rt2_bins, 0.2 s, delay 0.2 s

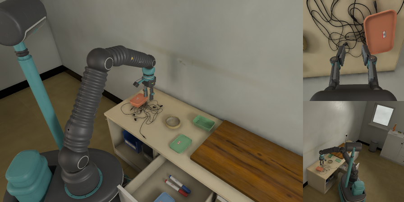R 387 488 485, -5 -4 -100, -64 76 0, 40. Camera 399 -596 1282, 0 79 -61, 100 -4 -4

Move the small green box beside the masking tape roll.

0 149 116 128 128 128 128 149
